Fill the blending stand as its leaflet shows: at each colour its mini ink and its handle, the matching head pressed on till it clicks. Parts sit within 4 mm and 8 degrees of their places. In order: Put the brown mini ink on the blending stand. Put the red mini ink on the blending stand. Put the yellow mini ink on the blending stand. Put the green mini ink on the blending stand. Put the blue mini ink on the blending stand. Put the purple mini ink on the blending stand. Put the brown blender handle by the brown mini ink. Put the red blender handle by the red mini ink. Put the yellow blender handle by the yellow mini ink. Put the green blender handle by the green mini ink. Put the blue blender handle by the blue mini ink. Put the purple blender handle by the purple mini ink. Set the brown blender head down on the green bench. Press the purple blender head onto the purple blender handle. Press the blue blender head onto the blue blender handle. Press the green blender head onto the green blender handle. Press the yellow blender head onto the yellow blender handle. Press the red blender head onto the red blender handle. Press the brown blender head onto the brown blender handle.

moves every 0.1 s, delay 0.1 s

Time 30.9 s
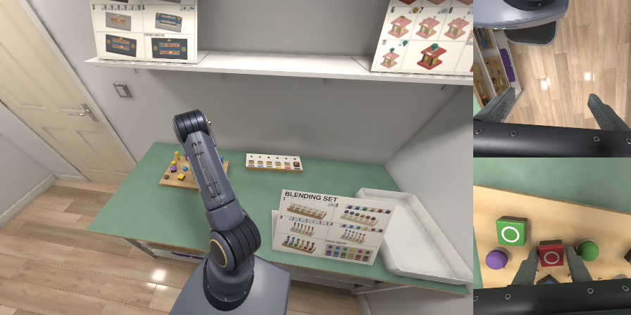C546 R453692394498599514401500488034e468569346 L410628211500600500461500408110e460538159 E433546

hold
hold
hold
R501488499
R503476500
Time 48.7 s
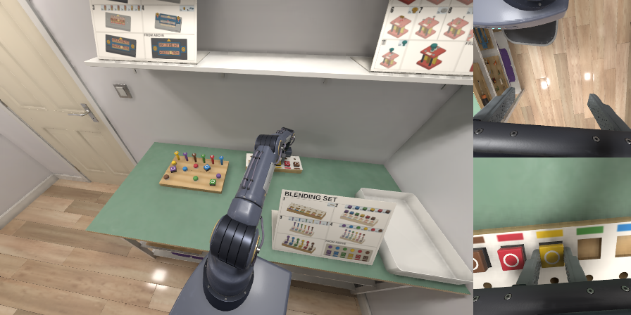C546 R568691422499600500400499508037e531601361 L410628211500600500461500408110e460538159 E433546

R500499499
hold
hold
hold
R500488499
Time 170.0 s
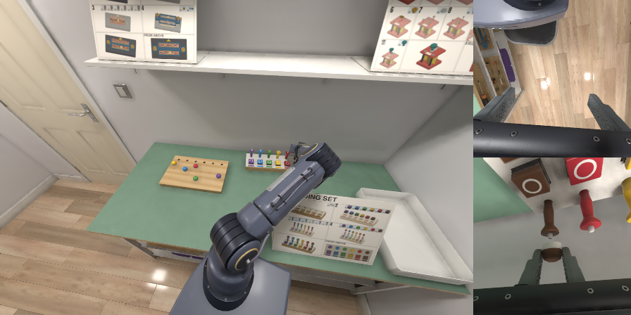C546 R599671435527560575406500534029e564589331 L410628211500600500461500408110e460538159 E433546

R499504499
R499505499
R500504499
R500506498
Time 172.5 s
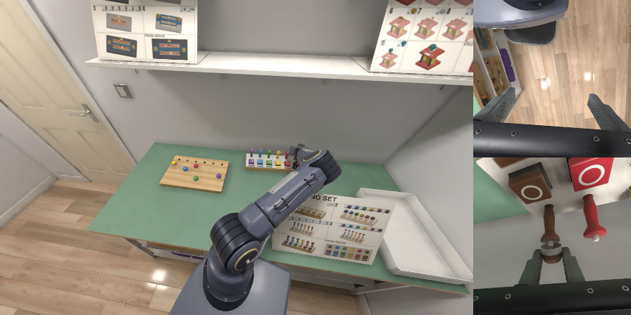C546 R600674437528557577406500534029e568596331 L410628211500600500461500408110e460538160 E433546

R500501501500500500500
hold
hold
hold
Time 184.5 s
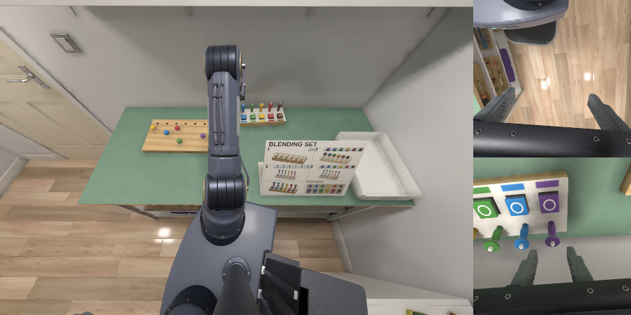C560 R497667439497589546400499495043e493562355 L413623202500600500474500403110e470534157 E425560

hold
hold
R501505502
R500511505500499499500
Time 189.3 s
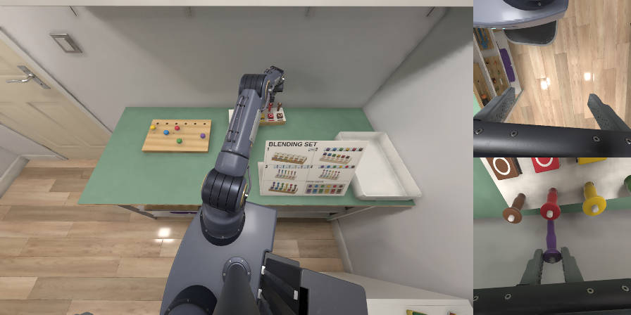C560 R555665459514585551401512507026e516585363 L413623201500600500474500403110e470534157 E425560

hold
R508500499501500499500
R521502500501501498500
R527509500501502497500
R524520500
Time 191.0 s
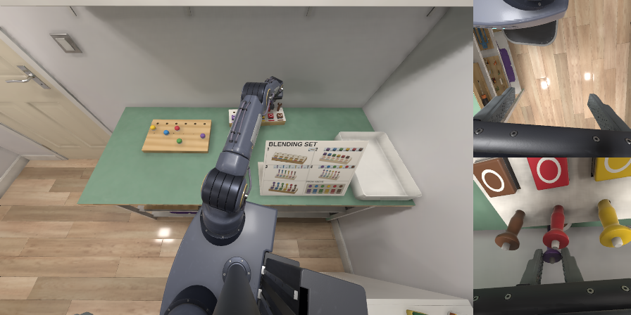C560 R556677459515585551401514507026e517593365 L413623201500600500474500403110e470534157 E425560

R488498498499499501500
R488500498499499501500
R488499499500499502500
R488499499
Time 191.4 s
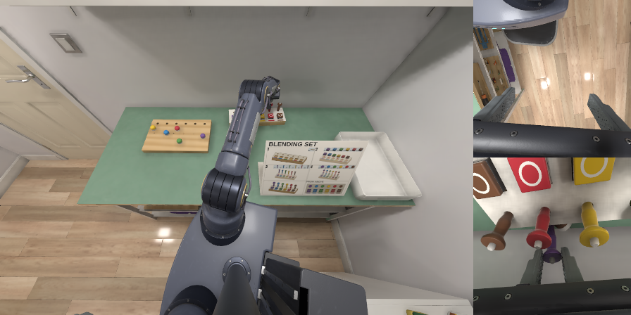C560 R551677459513585550401512505026e515591365 L413623201500600500474500403110e470534157 E425560

R488499498500499501500
R488498499499499501500
R489498499499499501500
R488499499
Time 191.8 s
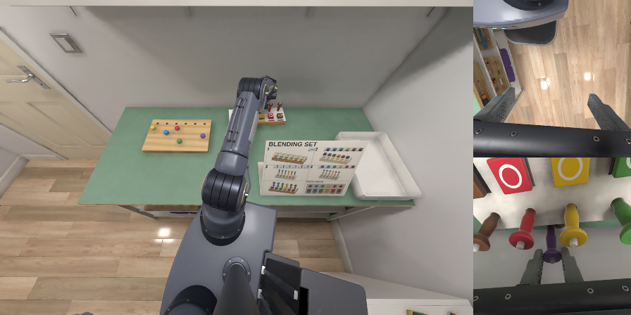C560 R546677459511586550401510504026e513589365 L413623201500600500474500403110e470534157 E425560

R488500498500499501500
R488499498500499501500
R488498498500499501500
R488498499499499501500
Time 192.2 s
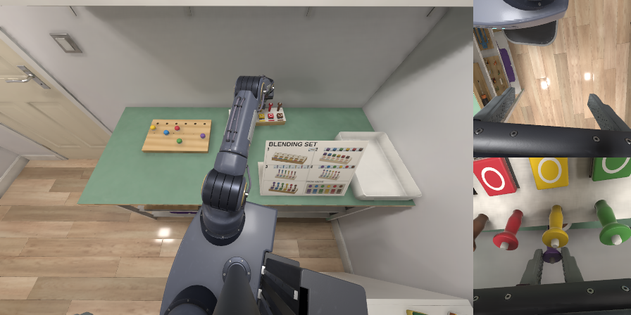C560 R541677458509586550400509503026e511587365 L413623201500600500474500403110e470534157 E425560

R489499499499499501500
R489500499500499501500
R491499499500499501500
hold
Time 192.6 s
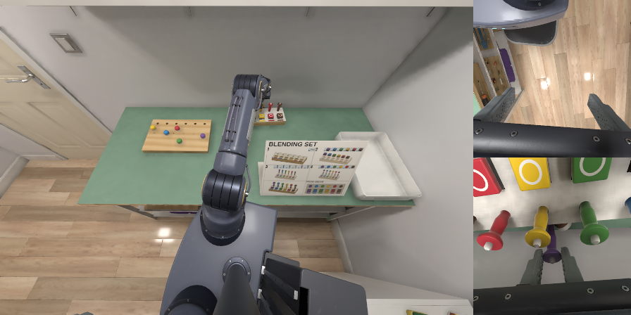C560 R536677458507587549400508501026e509587365 L413623201500600500474500403110e470534157 E425560

R499498499
hold
hold
R494499499500499501500
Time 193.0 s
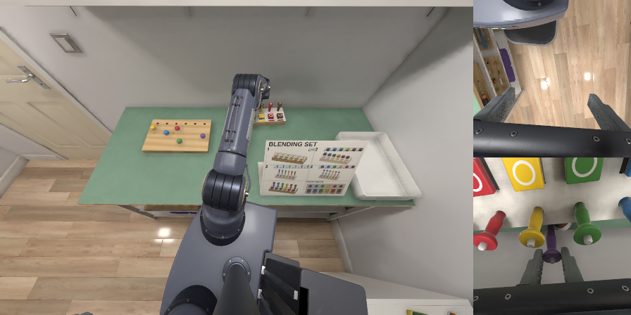C560 R536677458507587549400508501026e509587365 L413623201500600500474500403110e470534157 E425560

R489499499
R486499498500499501500
R485498498500499501500
R485498498499499502500
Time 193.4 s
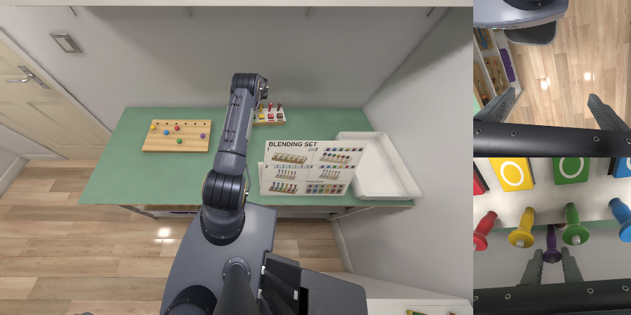C560 R531677458505587549400506499026e507585365 L413623201500600500474500403110e470534157 E425560

R485499499499499502500
R485500499
R485499498500499501500
R486498498500498501500
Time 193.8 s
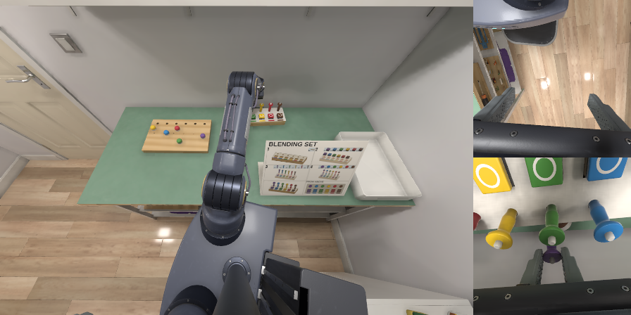C560 R525677458503588548400504498026e505584365 L413623201500600500474500403110e470534157 E425560

R486498499499498502500
R485499499
R485499498500499501500
R486499498500499501500
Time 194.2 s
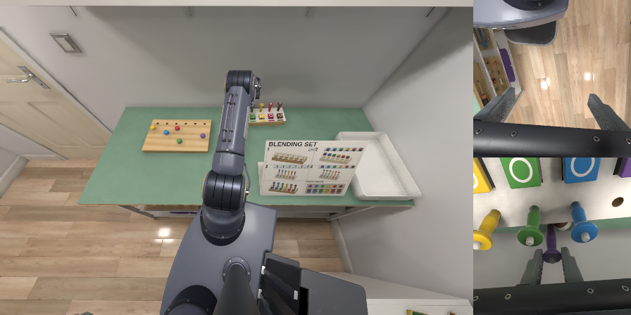C560 R518677458500588547400502496026e503583365 L413623201500600500474500403110e470534157 E425560

R486499498
R485499499500499501500
R485498499500498501500
R484499498
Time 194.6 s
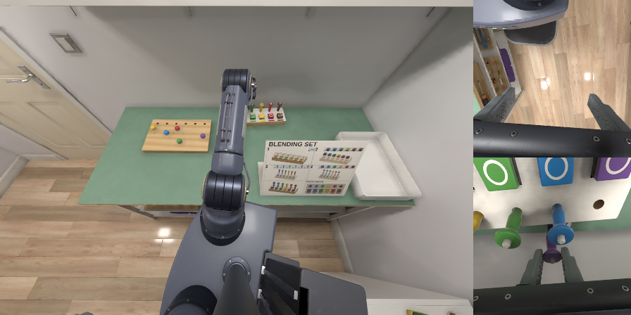C560 R512677457498588547400501494026e500582365 L413623201500600500474500403110e470534157 E425560

R485499498
R485499498
R485499498
R485499498
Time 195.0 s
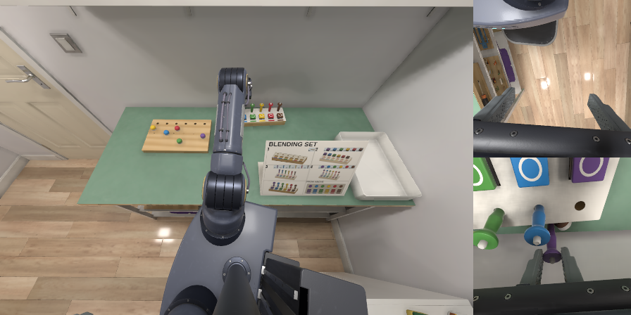C560 R505677457497588547400500493026e497581365 L413623201500600500474500403110e470534157 E425560

R484499498
R485499498
R484498498
R485498499
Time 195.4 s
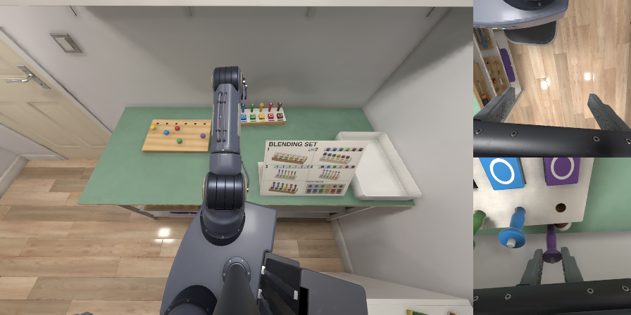C560 R499677456497588547400500493026e492580365 L413623201500600500474500403110e470534157 E425560

R485498499
R485499498
R485499498
R485499498
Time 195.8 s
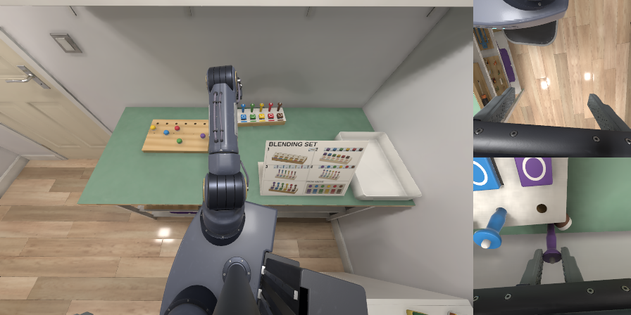C560 R492677456497588547400500493026e488580365 L413623201500600500474500403110e470534157 E425560

R485499497
R485499496
R485499496
R485498496
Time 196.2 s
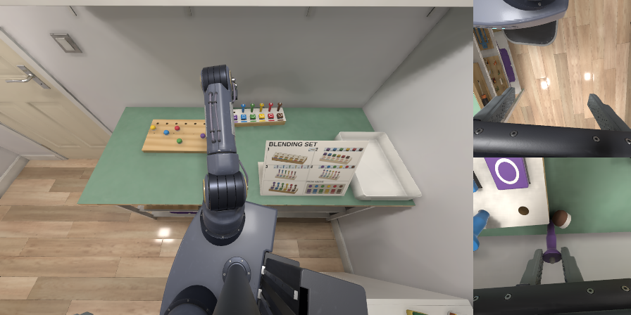C560 R486677455497588547400500493026e484579364 L413623201500600500474500403110e470534157 E425560

R487498497
R492498498
hold
hold
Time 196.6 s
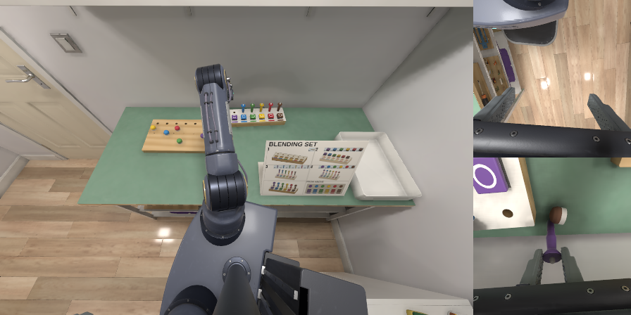C560 R481677455497588547400500493026e481579364 L413623201500600500474500403110e470534157 E425560

hold
hold
hold
hold
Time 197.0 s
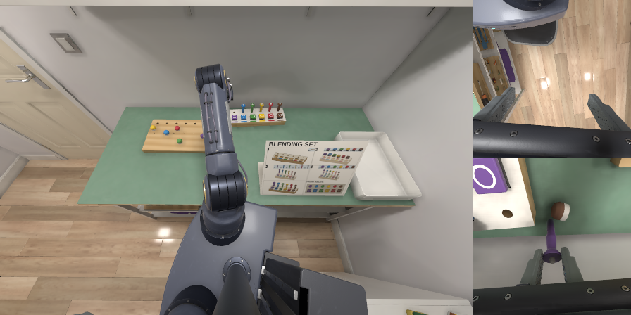C560 R481677455497588547400500493026e481579364 L413623201500600500474500403110e470534157 E425560

hold
hold
hold
hold
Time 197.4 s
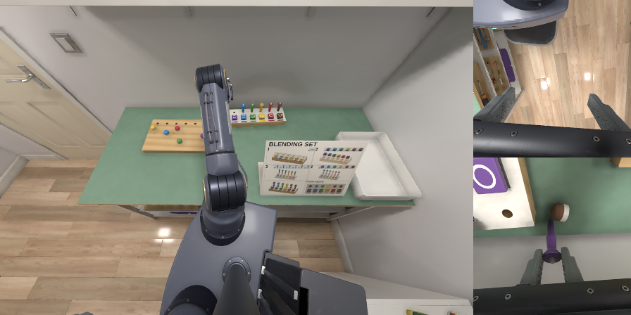C560 R481677455497588547400500493026e481579364 L413623201500600500474500403110e470534157 E425560

hold
R499500501500501500500
R497500502
R494499500
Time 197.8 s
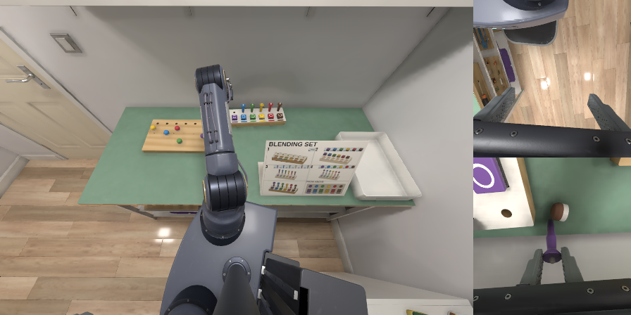C560 R480677455498588547400500494026e481580364 L413623201500600500474500403110e470534157 E425560

R494498496
R495498492
R497499489
R497499488
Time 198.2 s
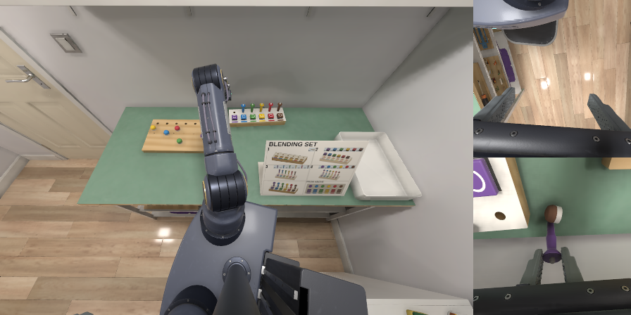C560 R478677453498588547400500494026e479578363 L413623201500600500474500403110e470534157 E425560

R498499489
R498499490
R497499489
R497498488
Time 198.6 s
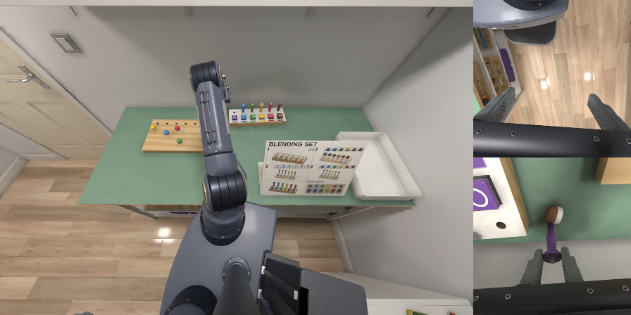C560 R477677449498588547400500494026e478575361 L413623202500600500474500403110e470534157 E425560

R497498489
R498499489
R498499489
R497498489
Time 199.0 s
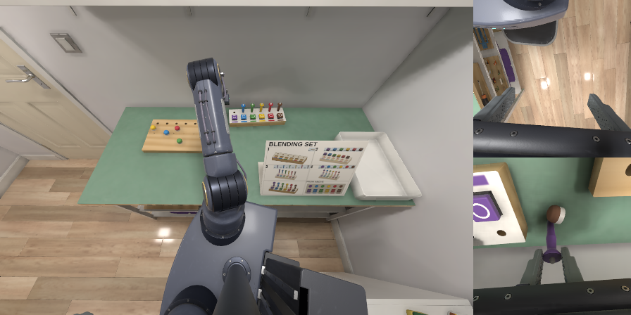C560 R475677444498588547400500494026e477572359 L413623202500600500474500403110e470534157 E425560

R497498489
R497499489
R498499489
R498498489
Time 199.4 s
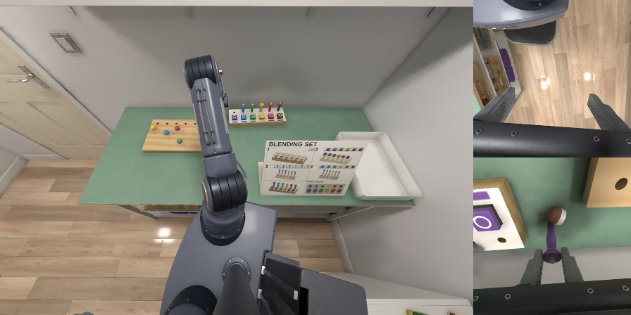C560 R474677440498588547400500494026e476569358 L413623202500600500474500403110e470534157 E425560

R498499489
R499499493
hold
hold
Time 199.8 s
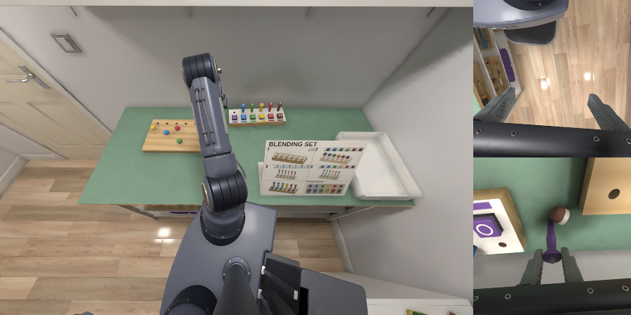C560 R473677438498588547400500494026e476568357 L413623202500600500474500403110e470534157 E425560

R500499499
hold
hold
hold
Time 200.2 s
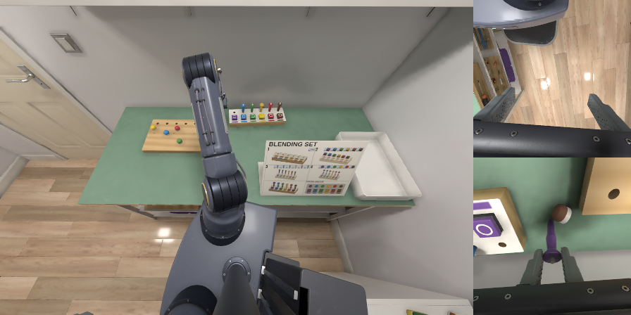C560 R473677438498588547400500494026e476568357 L413623202500600500474500403110e470534157 E425560

hold
hold
hold
hold
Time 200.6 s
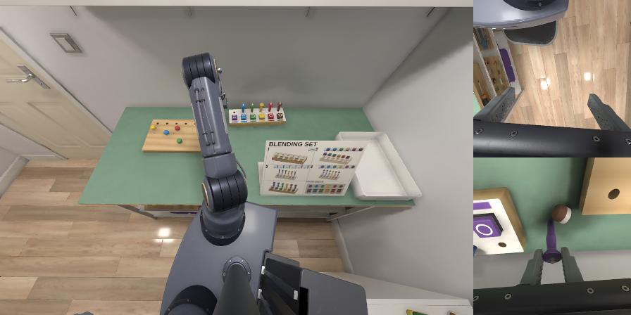C560 R473677438498588547400500494026e476568357 L413623202500600500474500403110e470534157 E425560

hold
R501490499
R503481499
R508470501
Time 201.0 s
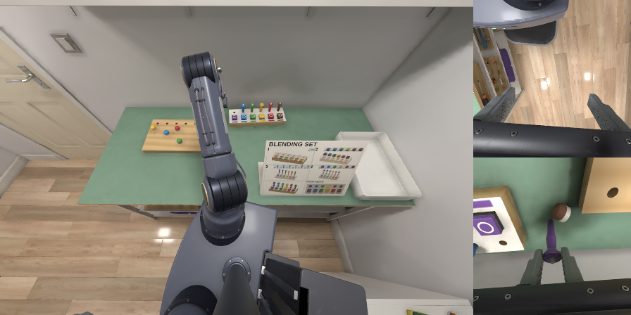C560 R474673438498588547400500494026e476565355 L413623202500600500474500403110e470534157 E425560

R515466503
R528470507
R538481509499500501500
R541494510
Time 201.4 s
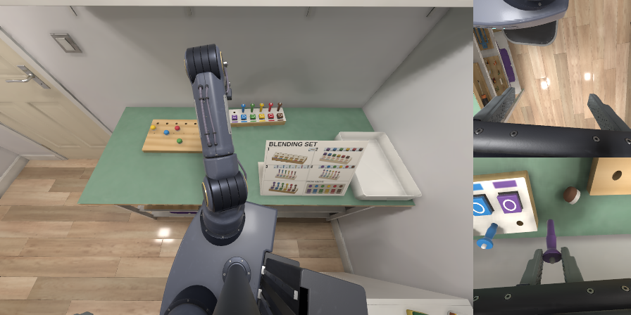C560 R484662441497589546400500494026e484560353 L413623202500600500474500403110e470534157 E425560

R539502510
R528509507
R517512504501500500500
R507509501
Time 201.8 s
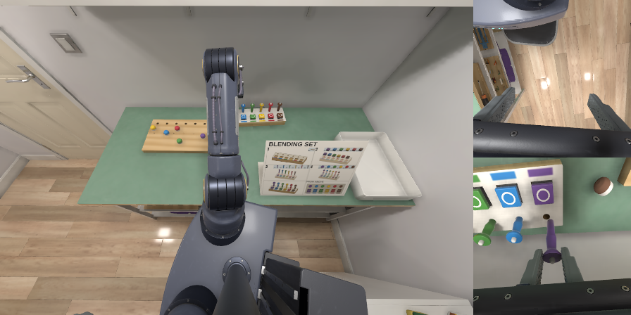C560 R496666444497589546400499494026e492564356 L413623202500600500474500403110e470534157 E425560

hold
hold
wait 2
R501501499
R501503498
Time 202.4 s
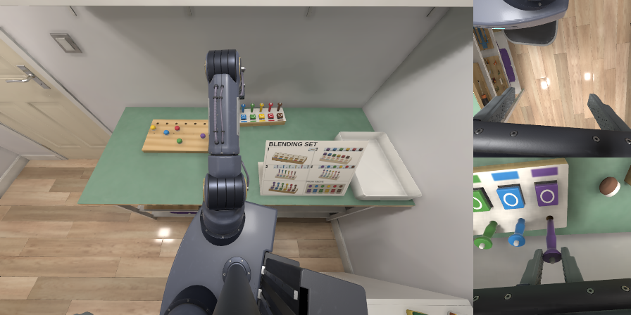C560 R497667444497588547400500494026e492565357 L413623202500600500474500403110e470534157 E425560

R501504498
R501503499
R501504499
R500504499
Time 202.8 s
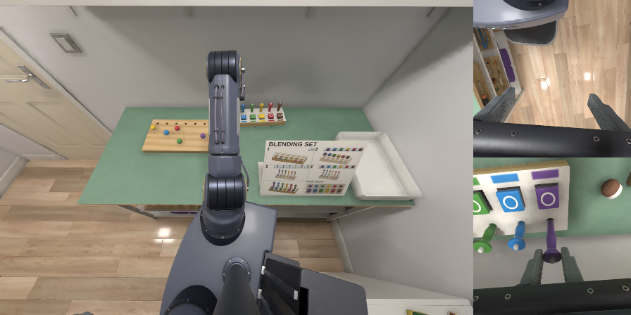C560 R497669444497588546400500494026e493566358 L413623202500600500474500403110e470534157 E425560

R500504499
R500504499
R500504498
R500504498
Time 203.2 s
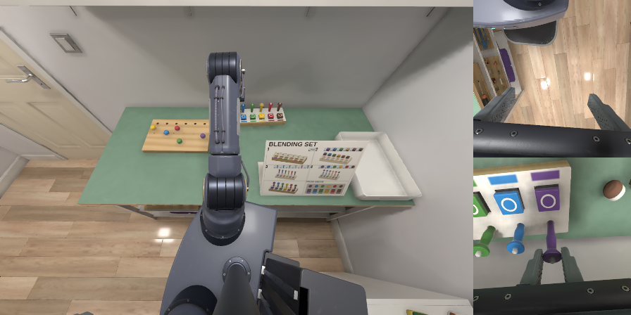C560 R497671444497588547400500494026e493567358 L413623202500600500474500403110e470534157 E425560

R500504498
R500504499
R500504499
R501503499
